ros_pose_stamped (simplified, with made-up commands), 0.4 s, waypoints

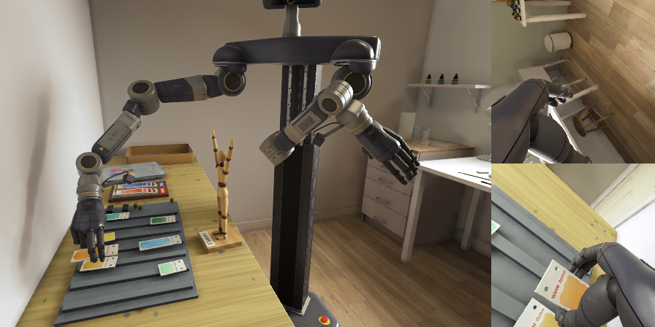R 596 -314 86, 2 2 -100, 68 73 3, 51, tips 15 13 124, 24 80 125, 6 79 125, -10 40 62, -22 39 56. L 200 342 316, -70 29 -65, -58 -76 29, 96, tips 15 12 123, 21 -106 124, 4 -106 125, -13 -107 122, -28 -104 102. Base. Camera 1044 349 533, -86 -44 -27, -46 89 1
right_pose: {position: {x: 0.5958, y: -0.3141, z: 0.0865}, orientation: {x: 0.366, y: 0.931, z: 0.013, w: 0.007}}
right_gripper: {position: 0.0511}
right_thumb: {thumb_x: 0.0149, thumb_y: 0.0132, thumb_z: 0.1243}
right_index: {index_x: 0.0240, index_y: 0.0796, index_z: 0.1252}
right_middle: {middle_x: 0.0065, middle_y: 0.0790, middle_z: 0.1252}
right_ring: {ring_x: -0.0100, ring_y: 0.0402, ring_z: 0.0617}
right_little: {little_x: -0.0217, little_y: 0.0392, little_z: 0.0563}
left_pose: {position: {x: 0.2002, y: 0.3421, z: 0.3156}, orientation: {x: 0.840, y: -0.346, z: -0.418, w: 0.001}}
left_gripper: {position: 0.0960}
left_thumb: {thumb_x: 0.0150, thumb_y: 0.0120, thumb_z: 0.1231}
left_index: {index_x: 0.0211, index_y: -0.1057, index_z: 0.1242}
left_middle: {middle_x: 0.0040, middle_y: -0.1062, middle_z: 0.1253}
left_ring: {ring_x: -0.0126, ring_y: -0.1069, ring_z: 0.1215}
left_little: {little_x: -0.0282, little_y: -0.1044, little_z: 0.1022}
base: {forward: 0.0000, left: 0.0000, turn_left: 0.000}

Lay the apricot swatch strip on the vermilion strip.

right_pose: {position: {x: 0.5953, y: -0.3148, z: 0.0866}, orientation: {x: 0.366, y: 0.930, z: 0.013, w: 0.007}}
right_gripper: {position: 0.0362}
right_thumb: {thumb_x: 0.0159, thumb_y: 0.0171, thumb_z: 0.1243}
right_index: {index_x: 0.0239, index_y: 0.0783, index_z: 0.1250}
right_middle: {middle_x: 0.0064, middle_y: 0.0772, middle_z: 0.1248}
right_ring: {ring_x: -0.0100, ring_y: 0.0412, ring_z: 0.0607}
right_little: {little_x: -0.0207, little_y: 0.0402, little_z: 0.0553}
left_pose: {position: {x: 0.1997, y: 0.3412, z: 0.3160}, orientation: {x: 0.840, y: -0.346, z: -0.417, w: 0.001}}
base: {forward: -0.0081, left: -0.0088, turn_left: 0.000}
